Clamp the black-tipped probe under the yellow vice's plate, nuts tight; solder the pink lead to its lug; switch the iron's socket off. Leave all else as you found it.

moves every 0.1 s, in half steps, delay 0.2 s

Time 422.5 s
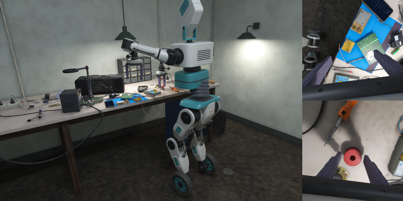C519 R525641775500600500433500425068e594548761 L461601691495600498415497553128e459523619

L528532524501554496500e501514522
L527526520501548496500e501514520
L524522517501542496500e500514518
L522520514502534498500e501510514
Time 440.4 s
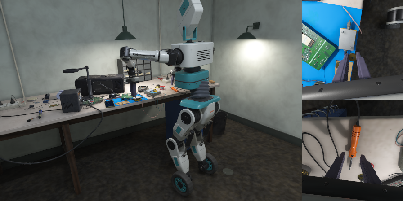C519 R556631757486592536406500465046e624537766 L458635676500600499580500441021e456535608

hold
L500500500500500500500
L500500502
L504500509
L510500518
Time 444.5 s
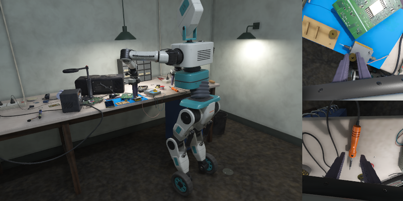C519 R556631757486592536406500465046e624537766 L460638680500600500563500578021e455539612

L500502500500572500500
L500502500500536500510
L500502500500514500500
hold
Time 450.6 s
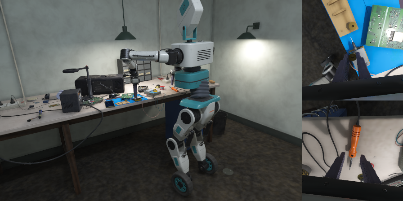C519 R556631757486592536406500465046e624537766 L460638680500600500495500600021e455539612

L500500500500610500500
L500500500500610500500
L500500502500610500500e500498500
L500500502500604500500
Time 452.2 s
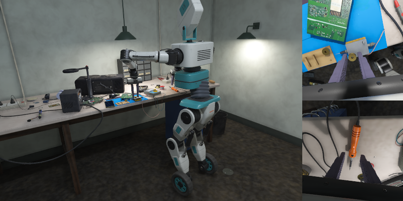C519 R556631757486592536406500465046e624537766 L460638680500600500585500553031e455539612

L500500500500390500500
L500500500500390500500e500496502
L500500500500390500500
L500500500500390502500
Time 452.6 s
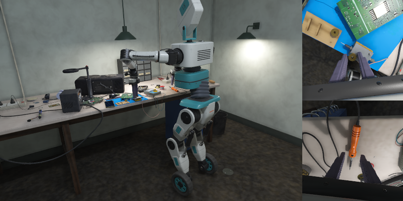C519 R556631757486592536406500465046e624537766 L460638680501600500518500598031e455539612

L500500500500390500500e500496502
L500500500500390500500
L500500500500390500500
L502502498500390500500e500498502
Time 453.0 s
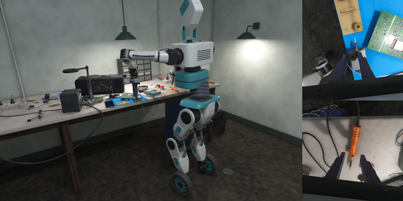C519 R556631757486592536406500465046e624537766 L460638680500600501439500579031e455538612

L500500500500390500500
L500498502500390500500
L500500500500390500500e500496502
L500502498500390500500
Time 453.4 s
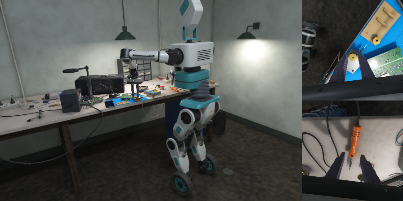C519 R556631757486592536406500465046e624537766 L460638680500600500400500508031e455538612

L500500500500390500500e500496502
L500500500500390500500
L500500500500390500500e500496502
L500500500502390500500
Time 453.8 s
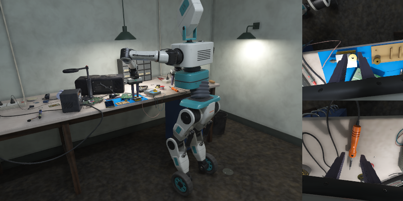C519 R556631757486592536406500465046e624537766 L460638680499600500427499432031e455538613

L500498502502390500500e500496500
L500500500500390500500
L500500500500390500500e501496504
L500500500500390500500
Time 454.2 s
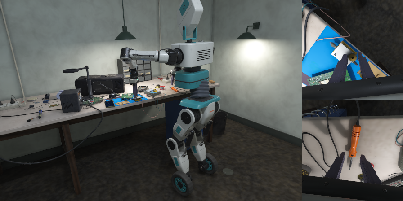C519 R556631757486592536406500465046e624537766 L460638680499600500502500400031e455537613

L500498500502390500500
L500500500502398500469e500496502
L500502500500428500500
L500500500500464500500
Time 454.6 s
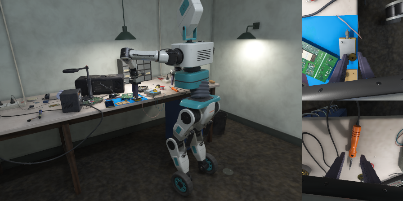C519 R556631757486592536406500465046e624537766 L460638680500600500574500433031e456537613

L500500498500486500500
hold
hold
hold
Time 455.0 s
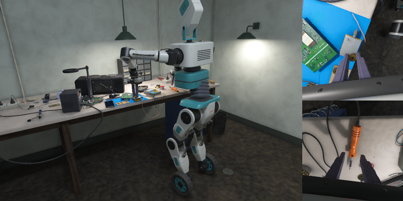C519 R556631757486592536406500465046e624537766 L460638680500600500584500446021e456536614

hold
L500500498500546500500
L500500500500594500500
L500500500500610500500e500500500
L500500500500610500500
L500500500500610500500
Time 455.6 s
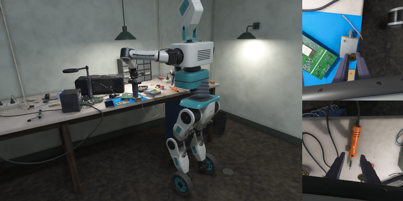C519 R556631757486592536406500465046e624537766 L460638680500600500561500421021e455537613

L498500500500610500500e500500500
L498500500500610500500
L498500500500610500500
L500500502500610500500e500500502
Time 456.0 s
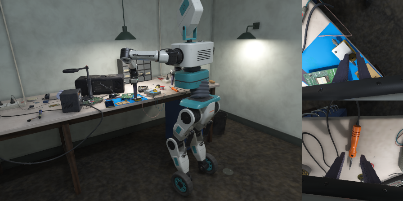C519 R556631757486592536406500465046e624537766 L460638680500600500472500404021e455537612

L500500502500610500500
L500500502500610500500
L500500502500610500500e500498500
L500500502500610502500
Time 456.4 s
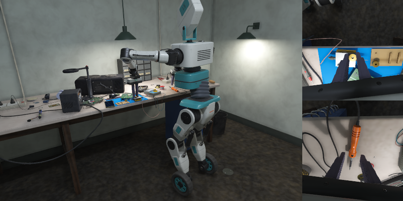C519 R556631757486592536406500465046e624537766 L460638679500600500410500456021e455538612

L500500502500610502500
L502502502500610500500e500502498
L502502500500610500500
L502500500500610500500
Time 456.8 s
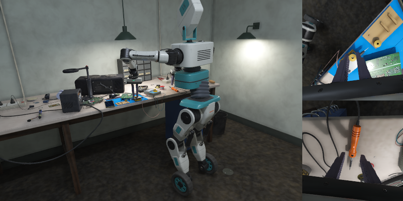C519 R556631757486592536406500465046e624537766 L460638680500600500407500537021e455538612

L504500499500610500500e500500500
L502500500500610500500
L504500499500610500500
L502500500500610500500e500502500
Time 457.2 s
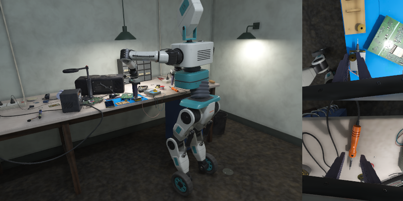C519 R556631757486592536406500465046e624537766 L460638680500600500464500593021e455539612

L502500500500610500500
L502500500500610500500e500496502
L502500500500610500500
L502500500500610500500
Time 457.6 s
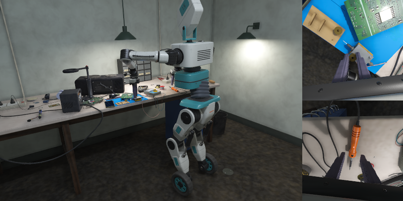C519 R556631757486592536406500465046e624537766 L460638680500600500545500589021e455539612

L502500500500604500500e500502500
L502500500500574500500
L502500500500538500510
L500500500500514500500
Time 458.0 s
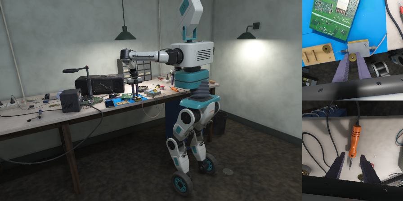C519 R556631757486592536406500465046e624537766 L460638680500600500595500532021e455539612

hold
hold
L500500500500492500500
L500500500500454500500
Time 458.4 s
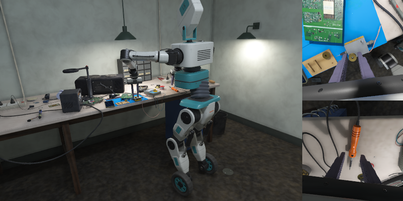C519 R556631757486592536406500465046e624537766 L460638680500600500598500521031e455539612

L500500500500412500500e500496502
L500500500500392500500
L498500500500390500500
L500502500500390500500e500496502
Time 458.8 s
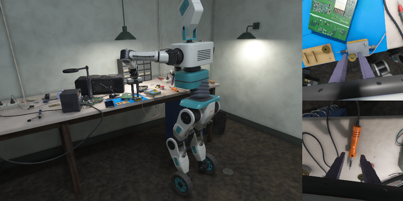C519 R556631757486592536406500465046e624537766 L460638680500600500579500561031e455539612

L500500500500390500500
L500498500500390500500
L500500500500390500500e500498502
L500502500500390500500
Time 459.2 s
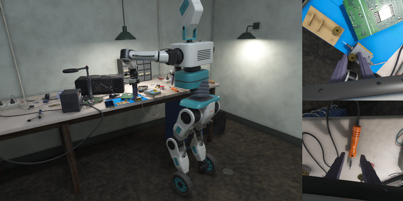C519 R556631757486592536406500465046e624537766 L460638680501600500508500600031e455539612

L500500500500390500500
L500500500500390500500e500498502
L500500500500390500500
L500500500500390500500e501494504
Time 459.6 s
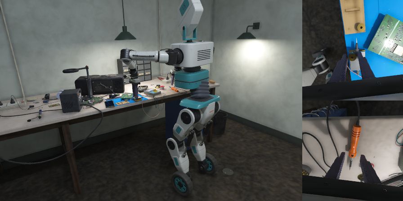C519 R556631757486592536406500465046e624537766 L460639680500600500431500572031e455539612

L500500498500390500500
L500500500500390500500
L500500500500390500500e500496502
L500500500500390500500
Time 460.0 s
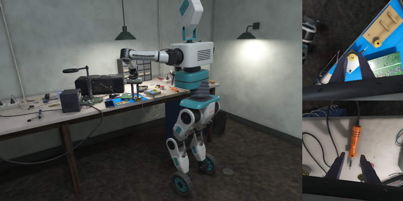C519 R556631757486592536406500465046e624537766 L460639680500600501400500498031e455538612

L500498502500390500500
L500500500500390500500e500496500
L500500500500390500500
L500500500502390500500
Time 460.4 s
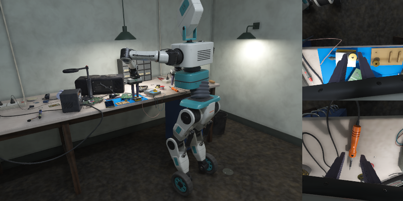C519 R556631757486592536406500465046e624537766 L460638680499600500435499424031e455538613

L500500500502390500500e500498502
L500500500500390500500
L500500502500392500500e500496502
L500502500500390500500
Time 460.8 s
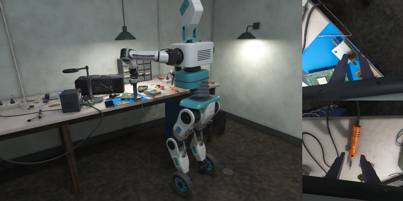C519 R556631757486592536406500465046e624537766 L460639680499600500512500401031e455537613

L500500500502396500469e500498502
L500500498502428500500
L500498500500464500500
L500500500500486500500
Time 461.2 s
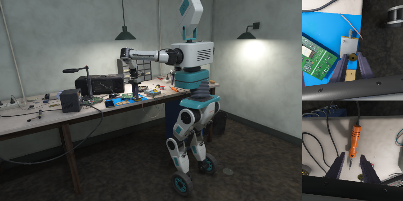C519 R556631757486592536406500465046e624537766 L460639680500600500578500438031e456537613

hold
hold
hold
hold
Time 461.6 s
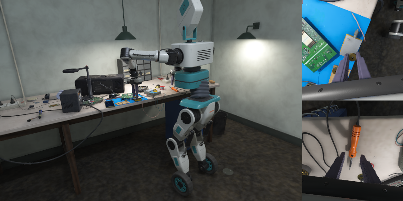C519 R556631757486592536406500465046e624537766 L460639680500600500584500446021e456537613

L500500500500546500500
L500500500500594500500e500500502
L500500502500610500500
L500500502500610500500
L500500502500610500500e500500498
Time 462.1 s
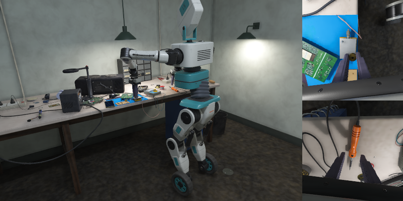C519 R556631757486592536406500465046e624537766 L460639680500600500543500410021e455537613

L500500502500610500500
L500500502500610500500
L500500502500610500500e500498502
L500500502500610500500
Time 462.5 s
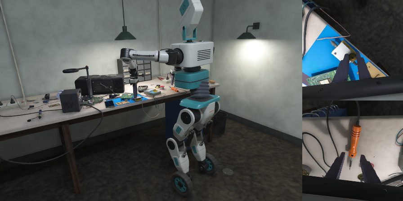C519 R556631757486592536406500465046e624537766 L460639680500600500463500407021e455538612

L500500502500610500500
L500500502500610500500e500502500
L500500502500610500500
L502500502500610500500
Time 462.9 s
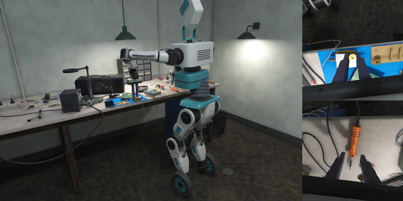C519 R556631757486592536406500465046e624537766 L460639680500600500406500465021e455538612

L502500502500610500500e500500500
L502500502500610500500
L502500502500610500500e500498500
L502500502500610500500
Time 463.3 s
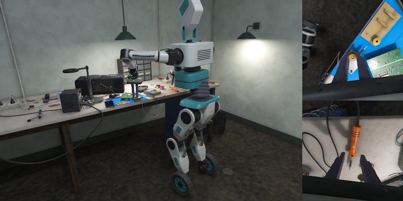C519 R556631757486592536406500465046e624537766 L460639680500600500411500546021e455538612

L502500502500610500500
L502500502500610500500e500500500
L502500500500610500500
L502500500500610500500
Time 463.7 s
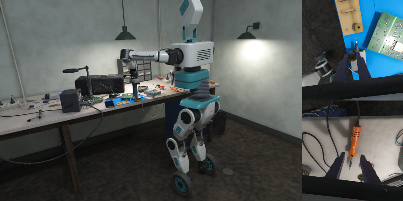C519 R556631757486592536406500465046e624537766 L460639680500600500475500597021e455539612

L502500500500610500500e500502500
L502500500500610498500
L502500500500610498500e500500500
L502500500500610500500
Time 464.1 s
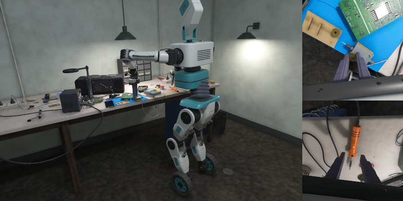C519 R556631757486592536406500465046e624537766 L460639680500600500555500584021e455539612

L502500500500604500500e500498502
L500500500500572500500
L500500500500538500510
hold
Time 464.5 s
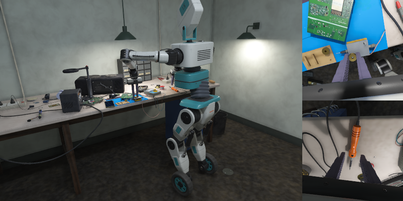C519 R556631757486592536406500465046e624537766 L460639680500600500595500531021e455539612

hold
L500500500500500500500
L500500500500494500500
L500500500500458500500
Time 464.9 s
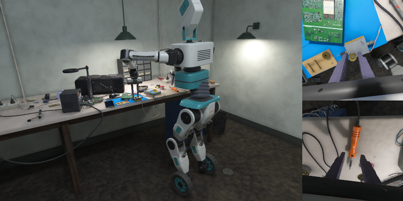C519 R556631757486592536406500465046e624537766 L460639680500600500598500522031e455539612

L500500500500418500500e500498500
L500500500500400500500
L500500500500398500500
L500502500500398500500e500498502
